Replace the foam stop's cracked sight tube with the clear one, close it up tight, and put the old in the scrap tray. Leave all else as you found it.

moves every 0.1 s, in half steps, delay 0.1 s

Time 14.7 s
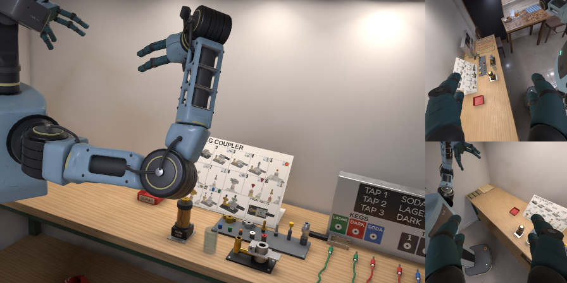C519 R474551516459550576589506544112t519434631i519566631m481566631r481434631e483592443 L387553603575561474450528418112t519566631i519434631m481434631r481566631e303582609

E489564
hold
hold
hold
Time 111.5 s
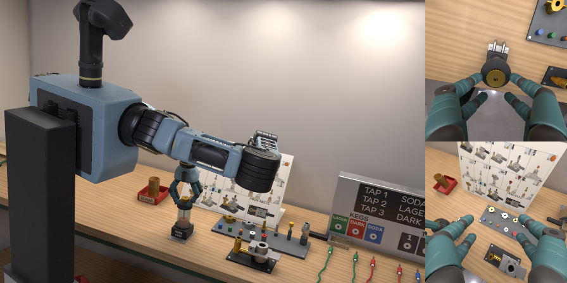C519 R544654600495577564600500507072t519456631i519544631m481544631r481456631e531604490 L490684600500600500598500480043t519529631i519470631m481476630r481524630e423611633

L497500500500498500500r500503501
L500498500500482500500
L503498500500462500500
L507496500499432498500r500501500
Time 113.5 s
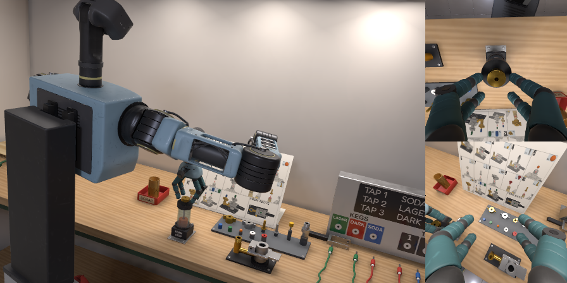C519 R544654600495577564600500507072t519456631i519544631m481544631r481456631e531603490 L492684609500600500405500532041t519528631i519471631m481472631r481528631e420617632

L472500496500340500500
L474500492500340500500e482522506
L475500489500342500500
L478498484500342500500
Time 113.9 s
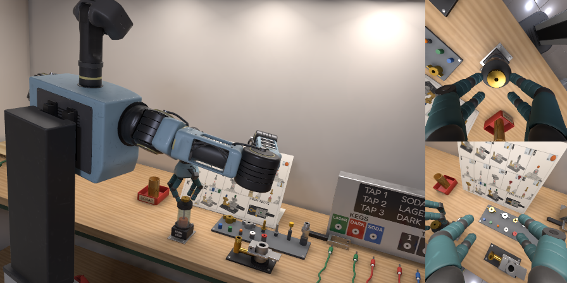C519 R544654600495577564600500507072t519456631i519544631m481544631r481456631e531603490 L489684608500600500413500451041t519528631i519471631m481472631r481528631e417621634

L483498480500342500500
L488498477500340500500
L491500474500340500500e499528481
L497500475502342499500
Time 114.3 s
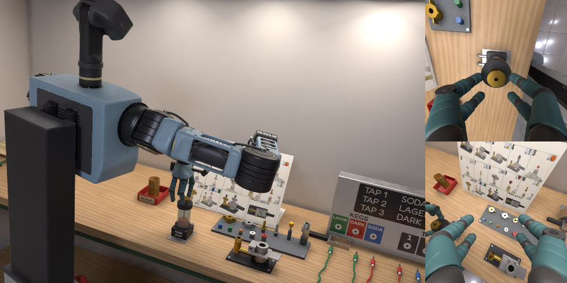C519 R544654600495577564600500507072t519456631i519544631m481544631r481456631e531604490 L487684606500600500478500402041t519528631i519471631m481472631r481528631e415625633

L501500477502348499500t500494500i500505500m500505500r500494500
L503500480502368499500t500489500i500511500m500511500r500489500
L504498485500394500500i500511500r500489500
L503498490500430500500t500491497i500514496m500515496r500485496
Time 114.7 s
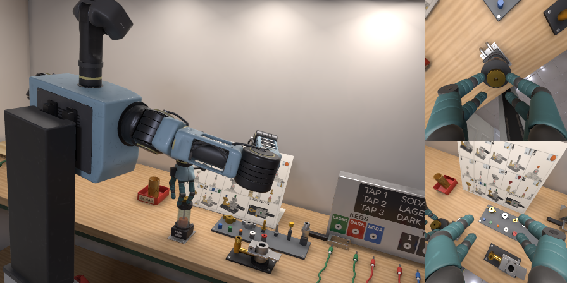C519 R544654600495577564600500507072t519456631i519544631m481544631r481456631e531603490 L487684602500600500552500415029t519522631i519477631m481478631r481522631e415630630

Lt500479490i500532484m500531484r500468483
Lt500468480i500547466m500543467r500457466
Lt500472485i500541473m500530478r500469478
Lt500479490i500534481m500518489r500483489
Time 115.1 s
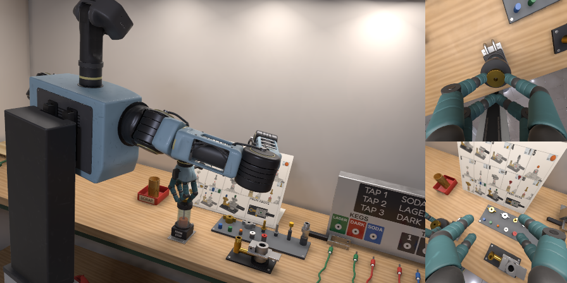C519 R544654600495577564600500507072t519456631i519544631m481544631r481456631e531603490 L488684601500600500570500429022t518518629i519480630m481495625r481505625e415632628

Lt500481492i500531484m500514492r500486492
Lt500479490i500535480m500518489r500482489
Lt500481492i500531484m500514492r500486492
Lt500479490i500534481m500518489r500482489
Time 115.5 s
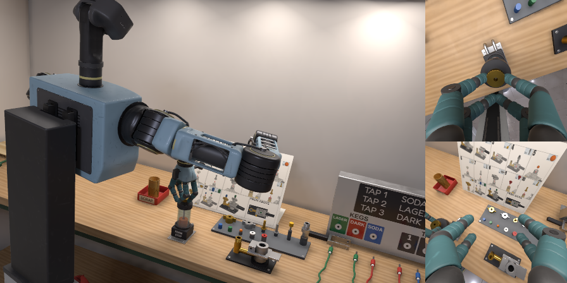C519 R544654600495577564600500507072t519456631i519544631m481544631r481456631e531603490 L488684601500600500570500429022t518519629i519480630m481495625r481505625e415632627

Lt500480491i500533482m500517490r500484490
Lt500485495i500525489m500509496r500491496
L494496499t500490497i500519493m500503499r500497499
hold
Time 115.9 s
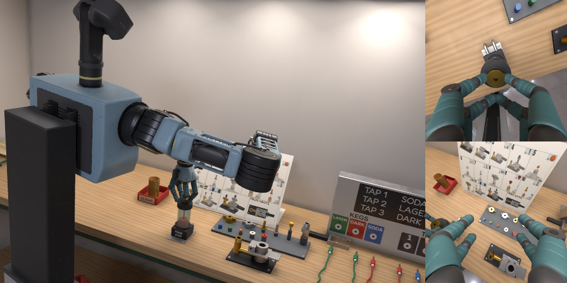C519 R544654600495577564600500507072t519456631i519544631m481544631r481456631e531603490 L488684601500600500570500429023t518519630i519480630m481494626r481505626e415632627

Li500518493
L497496500
hold
hold
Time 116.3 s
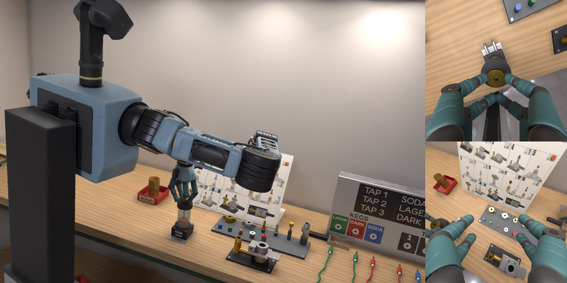C519 R544654600495577564600500507072t519456631i519544631m481544631r481456631e531603490 L488684601500600500570500429023t518520630i519480630m481494626r481506626e415632628

hold
L494496502500516500500i500517493m500503498r500497498
L492496503500536500500e501486512
L490496507500568500500
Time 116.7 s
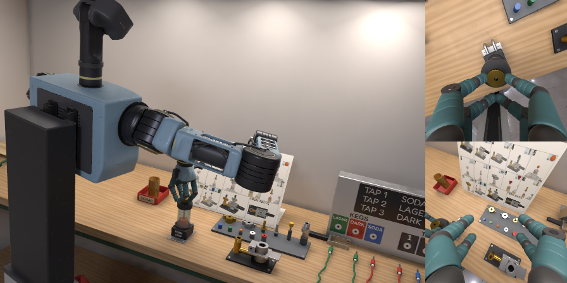C519 R544654600495577564600500507072t519456631i519544631m481544631r481456631e531603490 L487684601499600500568500426024t518520630i519480630m481493626r481506626e415632628

L489496513502594499500
L490496517500620500500i499519493m500504498r500496498
L493496520499638498500t500487495i499521491m500507497r500494497
L497496522499650498500t500484493i499526488m500511494r500489494e502466523
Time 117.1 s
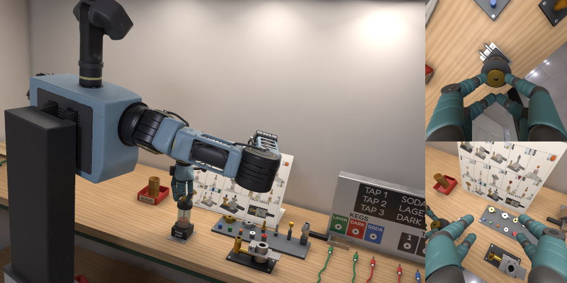C519 R544654600495577564600500507072t519456631i519544631m481544631r481456631e531603490 L486684604499600500516500401024t518519630i519480630m481494626r481506626e415628631

L501496524499654498500t500481492i499530485m500515492r500485492e503466520
L507496522500656500500t500478490i499534482m500518489r500482489e508464514
L510496520500656500500t500476489i499537478m500521486r500479486e513466508
L513496518500656500500t500474486i499540474m500524483r500476483e517468503
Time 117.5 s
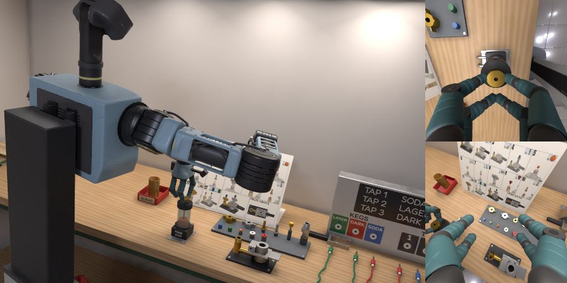C519 R544654600496577564600500507072t519456631i519544631m481544631r481456631e531603490 L487684607500600500448500415022t518519630i519480630m481495625r481505625e415624634

L518496514500658500500t500474487i499539475m500523484r500477484e519470499
L520496510499658498500i499539476e521476495
L521496505499658498500e524474492
L522496499499656498500
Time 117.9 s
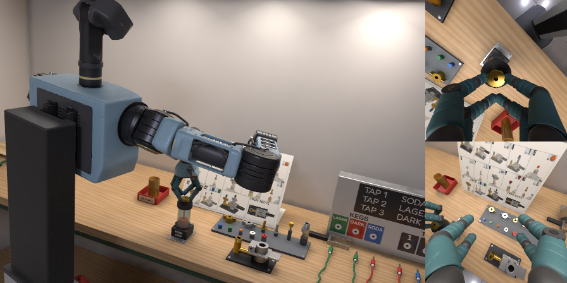C519 R544654600495577564600500507072t519456631i519544631m481544631r481456631e531603490 L490684609500600500400500490022t518519630i519480630m481495625r481505625e418619634

L521496495500656500500t501475488i499538476m500522485r500478485
L520496490500656500500
L517496485500656500500
L513496481500656500500
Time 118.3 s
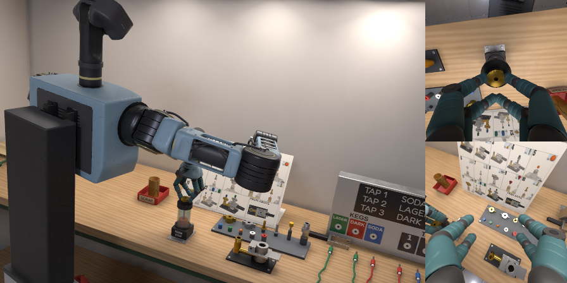C519 R544654600495577564600500507072t519456631i519544631m481544631r481456631e531603490 L493684608500600500419500558022t519519630i519481630m481495625r481505625e421617632

L509496478500658500500e519484486
L505496476500658500500e518486487
L499496476500658500500e516484491
L494496475500656500500e511486495
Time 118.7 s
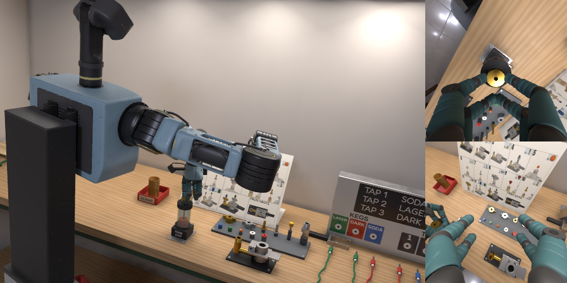C519 R544654600495577564600500507072t519456631i519544631m481544631r481456631e531603490 L495684605500600500487500599022t520519630i519480630m481495625r481505625e423615630

L489496475500656500500e508488497
L485496479500656500500e504486502
L481496481500656500500
L477496485500656500500
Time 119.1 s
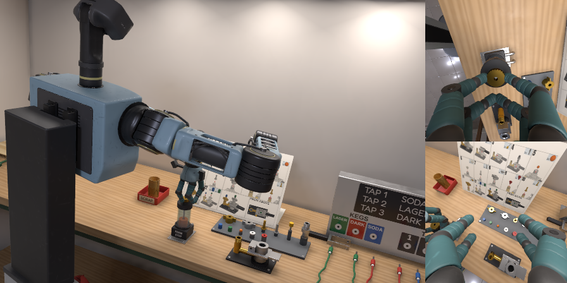C519 R544654600495577564600500507072t519456631i519544631m481544631r481456631e531603490 L494684602500600500564500577022t520519630i519480630m481495625r481505625e424613630

L475496489501650502500
L478496494501630502500
L480496497501604502500t499481492i500530484m500516489r500483489
L486496498500568500500t500494498i500511496m500506497r500494497
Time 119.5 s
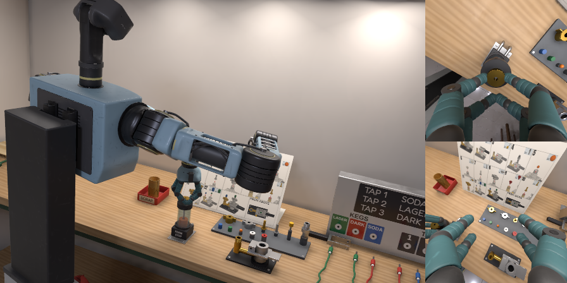C519 R544654600495577564600500507072t519456631i519544631m481544631r481456631e531603490 L491684600500600500600500506022t519519630i519480630m481495625r481505625e423612632

L490496500500538500500t500501500i500499500m500499500r500501500
Lt500503500i500497500m500497500r500503500
Lt500505500i500495500m500496500r500505500
Lt500509500i500492500m500485503r500515503
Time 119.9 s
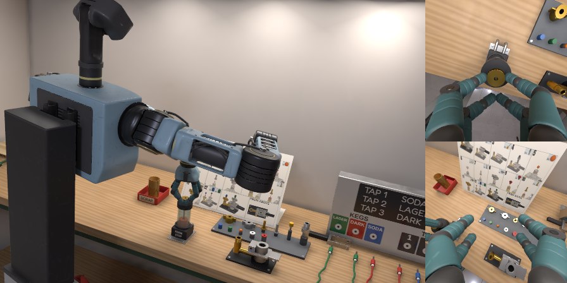C519 R544654600495577564600500507072t519456631i519544631m481544631r481456631e531603490 L490684600500600500599500490028t519522630i519477630m481492626r481507626e423611632

Lt500508501m500483505r500517505
Lt499504501i500497501m500484505r500516505
Lm500489503r500510503
Lr500506501
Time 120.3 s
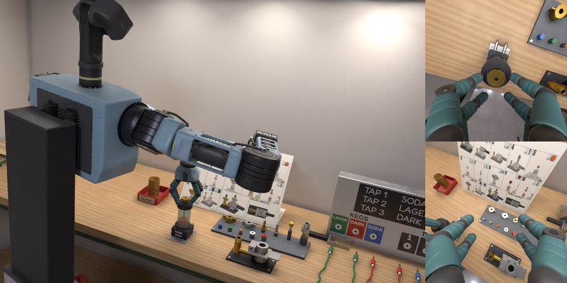C519 R544654600495577564600500507072t519456631i519544631m481544631r481456631e531603490 L490684600500600500599500489042t519529631i519471631m481477630r481523630e423611632

L497498500500498500500
L499498498500484500500m500498500r500502500
L503498498500462500500
L507500500500432500500r500501500e510498490
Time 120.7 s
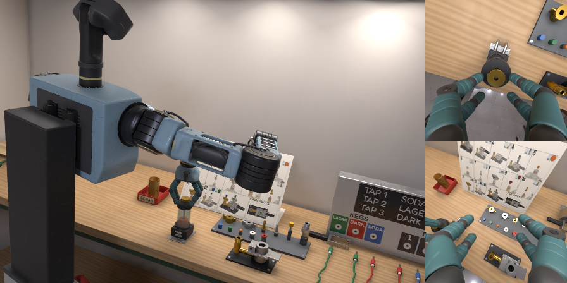C519 R544654600495577564600500507072t519456631i519544631m481544631r481456631e531604490 L490684600500600500600500493041t518529631i519472631m481472631r481528631e423611632

L511500502500406500500
L515498507502380499500
L517498510502362499500
L515498514502352499500
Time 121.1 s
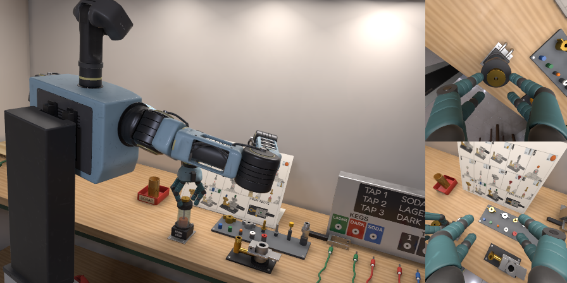C519 R544654600495577564600500507072t519456631i519544631m481544631r481456631e531604490 L493684600500600500591500541041t518529631i519472631m481472631r481528631e424612631

L513498518500346500500
L508500521500344500500e502508493
L504500522500344500500
L499498523502344499500
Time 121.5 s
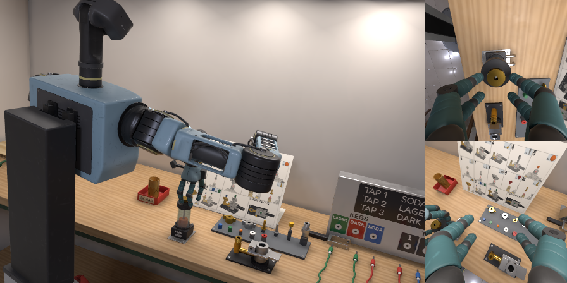C519 R544654600495577564600500507072t519456631i519544631m481544631r481456631e531604490 L495684603499600500534500594041t518529631i519472631m481472631r481528631e425614630

L495498524502344499500
L489498523502344499500
L485500521502344499500e485512511
L480500517500344500500e482512513
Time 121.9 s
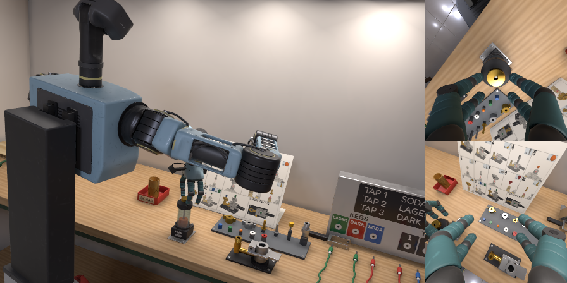C519 R544654600495577564600500507072t519456631i519544631m481544631r481456631e531603490 L495684607500600500455500589041t518529631i519472631m481472631r481528631e423615630

L479498515500342500500e481510514
L475498511500342500500
L475498506500342500500
L473500500502344499500
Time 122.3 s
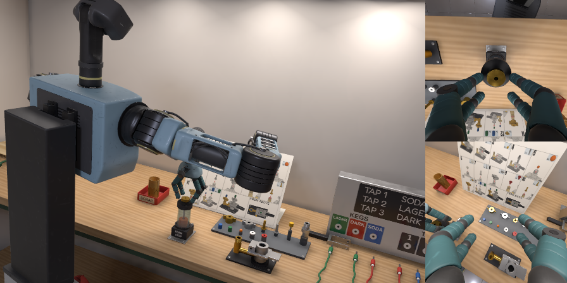C519 R544654600495577564600500507072t519456631i519544631m481544631r481456631e531603490 L492684609499600500404500527041t518529631i519472631m481472631r481528631e420617633

L472500496502344499500
L474500492502344499500e482520506
L476498488500344500500
L480498483499344498500
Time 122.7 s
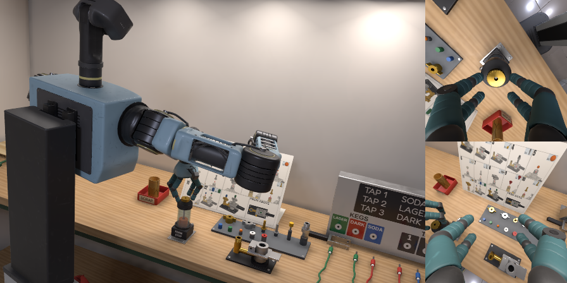C519 R544654600495577564600500507072t519456631i519544631m481544631r481456631e531603490 L488684608500600500414500449041t518529631i519472631m481472631r481528631e417621634

L485498479499344498500
L488500477500342500500
L492500476500342500500e499530481
L498498477500344500500e503528478
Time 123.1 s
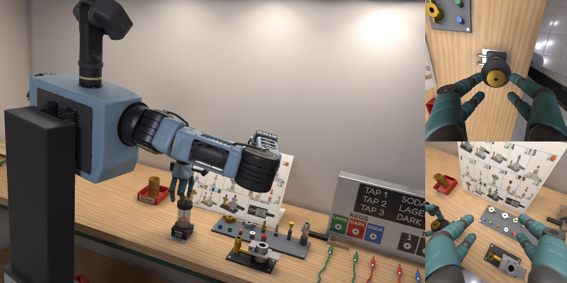C519 R544654600495577564600500507072t519456631i519544631m481544631r481456631e531603490 L486684605500600500489500401041t518529631i519472631m481472631r481528631e415626633

L501498477500352500500t500494500i500506500m500506500r500495500e507526475
L503498480500370500500t500495499i500506498m500505499r500495499e507524475
L504500485502396499500t500484495i500526491m500525492r500475492e509518478
L503500490502430499500t500496500i500505500m500505500r500496500
